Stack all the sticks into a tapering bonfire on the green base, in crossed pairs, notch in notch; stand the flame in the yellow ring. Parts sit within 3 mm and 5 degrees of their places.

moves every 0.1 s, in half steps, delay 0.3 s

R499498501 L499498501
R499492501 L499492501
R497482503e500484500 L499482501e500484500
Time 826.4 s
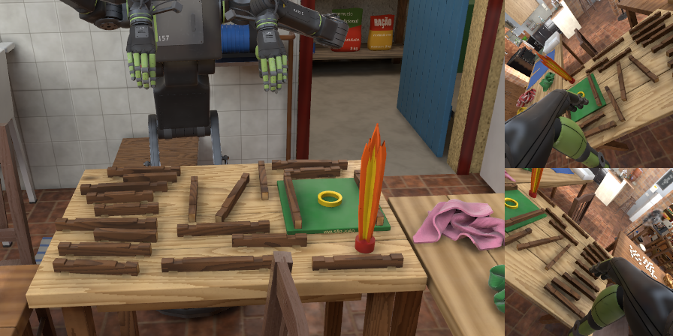C528 R428616607500600499514499401096t515488623i521606624m504606625r487607622l472604602e350549636 L508622619500600499486500599096t515512623i521394624m504394625r487393622l472396602e563605683

R497474503e500474500 L497472503e500474500
R499476501e501476499 L497476503e500476500
Re501490499 L499490501
L499496501
hold
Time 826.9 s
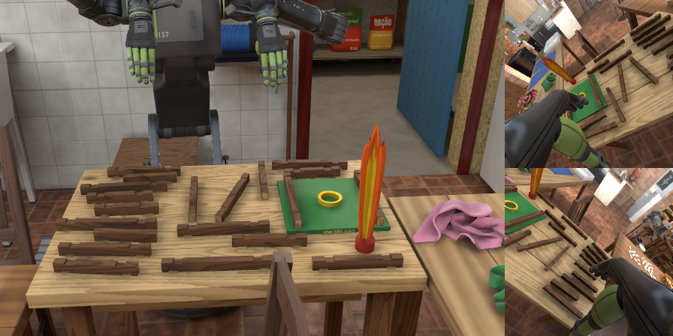C528 R428612607500600499514499401096t515488623i521606624m504606625r487607622l472604602e350546636 L508618619499600499486501599096t515512623i521394624m504394625r487393622l472396602e563602683

hold
hold
hold
B504504499
B512512497
R501498499 B520520496
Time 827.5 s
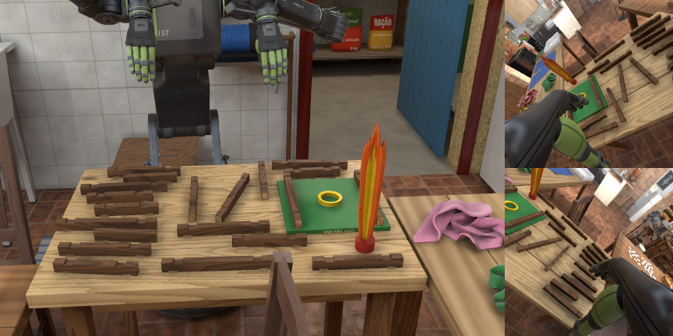C528 R429611607500600500514500401096t515488623i521606624m504606625r487607622l472604602e350545636 L508618619499600500486500599096t515512623i521394624m504394625r487393622l472396602e563601683

B527526494
B533532493
B539538491
B543542491
B546544490
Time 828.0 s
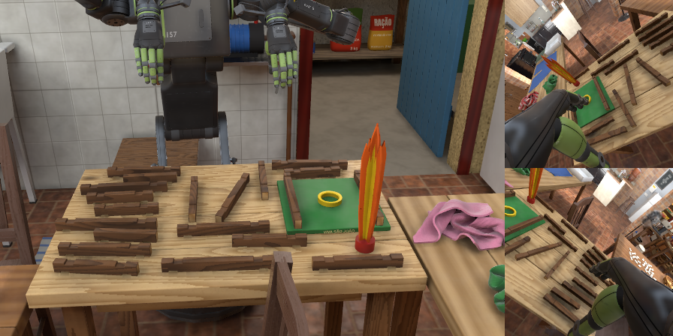C528 R437611600500600499512499401096t515488623i521606624m504606625r487607622l472604602e358545631 L517618610500600499487501599096t515512623i521394624m504394625r487393622l472396602e571601676

B548545490
B548546489
B547545490
B545543490
B540539491
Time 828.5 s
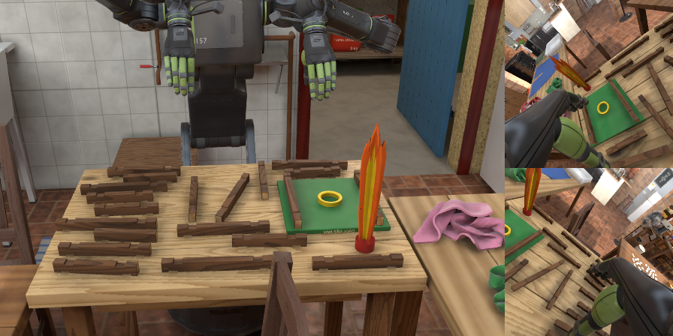C528 R460611578500600500509500400096t515488623i521606624m504606625r487607622l472604602e381545613 L540618586499600500491500600096t515512623i521394624m504394625r487393622l472396602e595601650

B535535492
B530530493
B524523495
B517516496
B508508498
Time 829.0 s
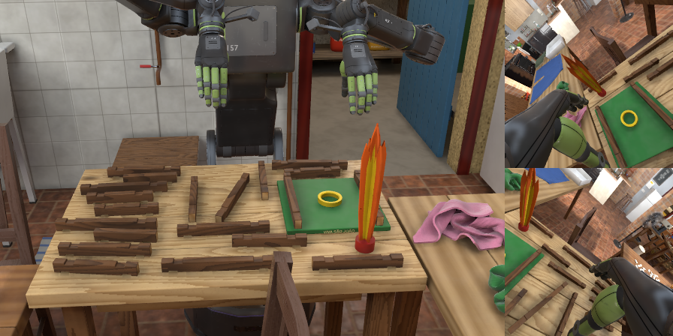C528 R480611558500600500505500400096t515488623i521606624m504606625r487607622l472604602e402545595 L560618563499600500494500600096t515512623i521394624m504394625r487393622l472396602e618600624

hold
hold
hold
hold
hold
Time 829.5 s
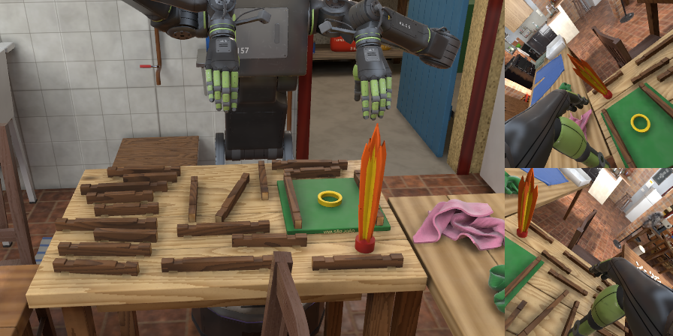C528 R485611553500600500504500400096t515488623i521606624m504606625r487607622l472604602e409545590 L565618557499600500495500600096t515512623i521394624m504394625r487393622l472396602e626600615

hold
hold
hold
hold
hold
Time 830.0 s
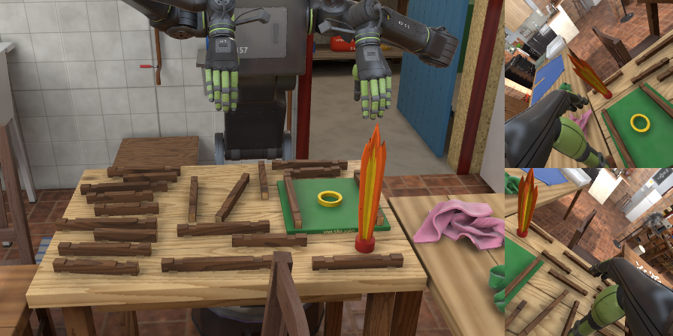C528 R485611553500600500504500400096t515488623i521606624m504606625r487607622l472604602e410545589 L565618556499600500495500600096t515512623i521394624m504394625r487393622l472396602e626601616

hold
Ri501500500r500492501l500499501
Ri502500500m501500500r500462496l502480507
Rm502500500r502437471l505448499
Ri502500500m502500500r502445450l507437472
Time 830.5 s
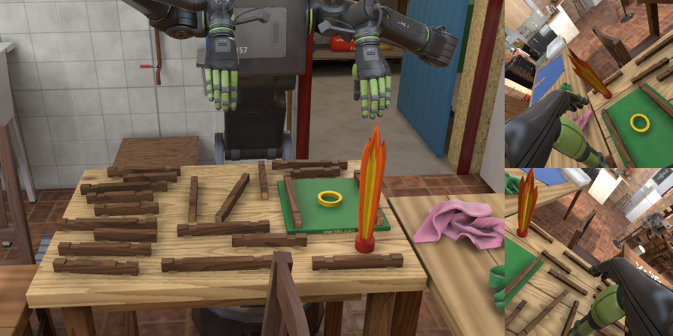C528 R485611553500600499504499400096t515488623i521606624m504606625r487607622l472604602e410545589 L565618557499600500495500600096t515512623i521394624m504394625r487393622l472396602e626601616

Rr502471450l505456452
Rr501494471l502485459
Rl500500480
Rr501501497
R490500499t500511501i500485501m500488500l501500498 L501488499
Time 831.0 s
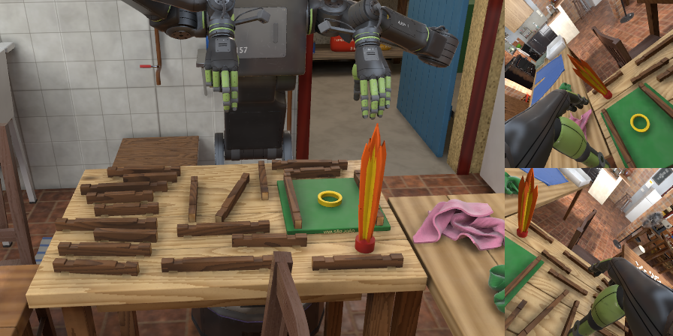C528 R485611553500600500504500400096t515488623i524605624m506606625r489540572l479537571e410545589 L565618557499600500495500600096t515512623i521394624m504394625r487393622l472396602e626601616

R473502494500502500500t500512501r500500499 L507470490
R450510487t500513501i500487500m500488500 L512452481500498500500
R427518477500502500500t500512500i500490500m500488500 L518438473
R411528474500504500500t500513500i500488500m500488500 L521440471
R408536474t500512500i500488500m500488500e433544539 L520458472
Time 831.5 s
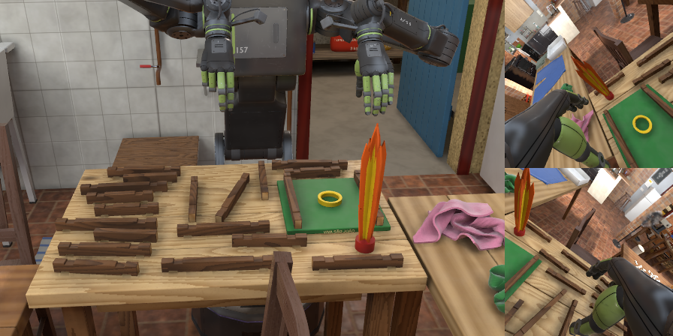C528 R481612552500600500503500400081t515498624i524591626m506596625r490540566l479539560e407546590 L567614555499600500495500600096t515512623i521394624m504394625r487393622l472396602e625600615

R408544474499502499500t500511500i500489500m500488500e439546542 L515478481
R412546472499502499500t500511500i500489500m500488500e444548541
R414550474t500510500i500495500m500489500e451550540 L501496501499498499500
R415556475499502501500t500508500i500496500m500495500
R418558475t500503500i500498500m500497500e462560533
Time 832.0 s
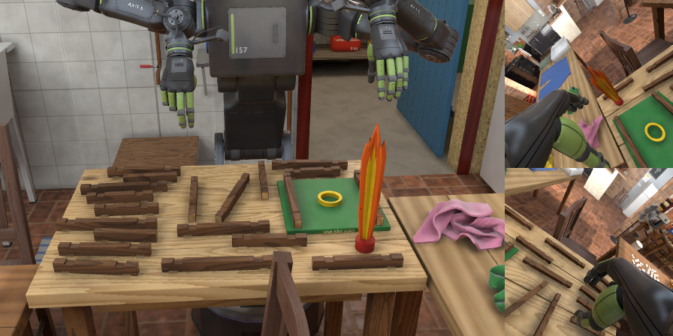C528 R457622544500600500501500400047t515515624i524575626m506578625r490540566l479539560e390557599 L572603548499600500495500600096t515512623i521394624m504394625r487393622l472396602e624596611

R421560475500502500500t500499500
R421564475t500506499i499495499m500495499r500500499l500500499
R422566476499502499500t500501500i500500499m500499500r500501500l500501500e481546524
R425566476i500501500
R427568477
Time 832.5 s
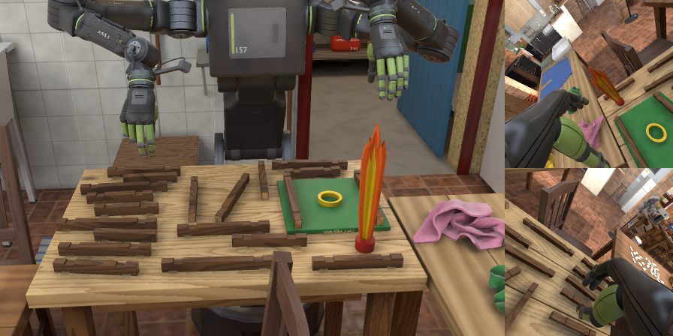C528 R435638536500600500499500400032t515523624i524569626m506570625r490540566l479539560e378572609 L571603548500600499494501600096t515512623i521394624m504394625r487393622l472396602e624595610

R428570478499502501500
R428570478r500499500l500499500 L501498501
R431564478e500526497
R439552481
R450536484
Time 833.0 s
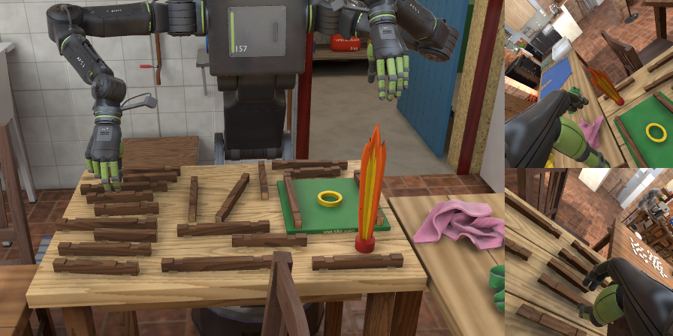C528 R414658530500600500498500400030t515524624i524570625m506569625r490541566l479540560e375581614 L571603548500600499494501600096t515512623i521394624m504394625r487393622l472396602e624595611

R458518487
R474508493
R490500499
hold
hold
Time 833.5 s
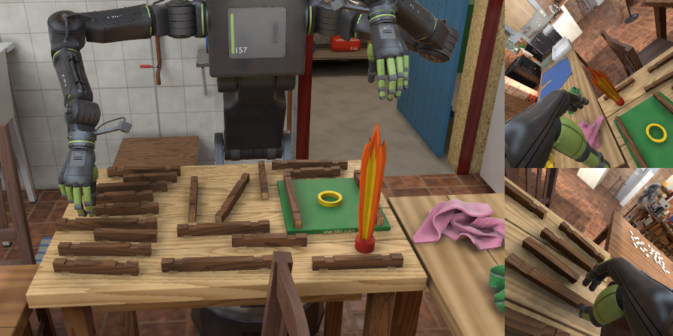C528 R399669525500600500498500400030t515524624i524570625m506569625r490540566l478539560e375585612 L571603548500600499494501600096t515512623i521394624m504394625r487393622l472396602e624595610

R501496501
hold
hold
R503496503 L502496504
R503494503
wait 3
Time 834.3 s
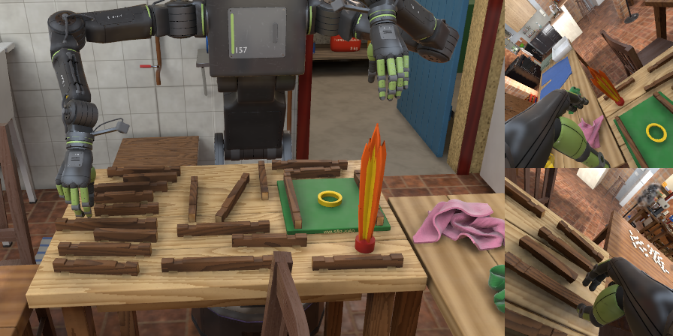C528 R398669525500600500498500400030t515524624i524570625m506569625r490540566l478539560e375585612 L572603548500600500494500600096t515512623i521394624m504394625r487393622l472396602e624595610

R499522504
R496542507
R497546506
R500536503t500506500i500494500m500494500
R500524503t500502500i500498500m500499500
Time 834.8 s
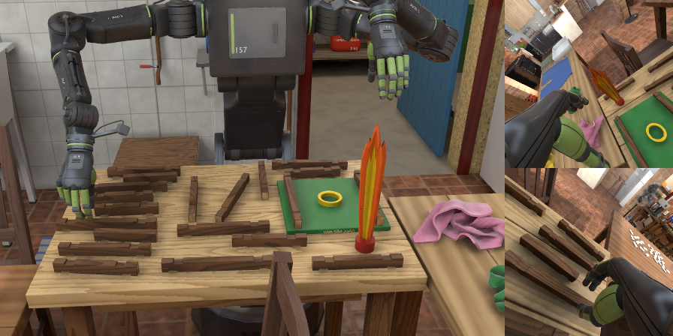C528 R398672525500600500498500400030t515524624i524570625m506569625r490540566l478539560e376586612 L572603548500600499494501600096t515512623i521394624m504394625r487393622l472396602e624595610

R501512501t501508498i500497499m500496498r500501499l501501499
R501504501t500505500i500495500m500495500r500501500l501500500
Rt500504500i500496500m500496500
Rm500497501r500500501
Rt500499500i500497500m501500500
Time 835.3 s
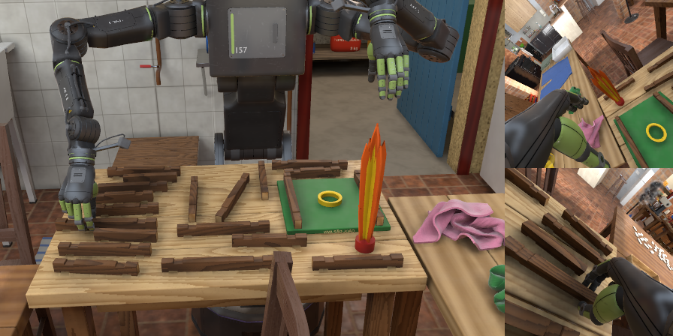C528 R398680525500600500498500400021t515530624i524566625m506565624r490540566l479539559e377589610 L572603548500600499494501600096t515512623i521394624m504394625r487393622l472396602e624595610

Rt500506498i499497499m500497499r500500499l500500499
R500496503t501513496i499494498m500494497r500500497l500500497
R500480503t501517495i499493498m499492497
R506464503i499493498r500500497
R537458512r500500497l501501497e496482504
R571460526i499492497m500492497
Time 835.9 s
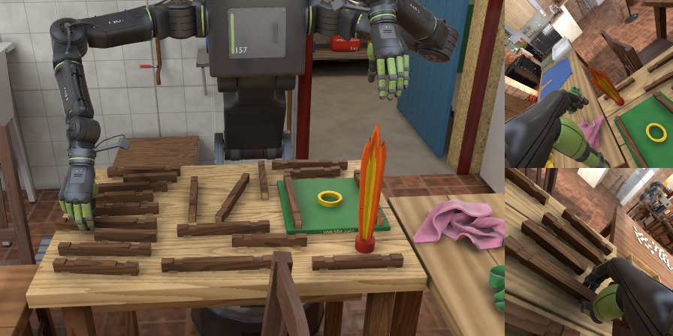C528 R398680525500600500498500400014t515533624i523562625m506562625r490540564l479539558e377590610 L572603548500600499494501600096t515512623i521394624m504394625r487393622l472396602e624595610

R592468532r500500497
R603476535r500500497l500500498
R610482536
R610484536r500501497l500500498e518502465
R607484537501498499500e525502458
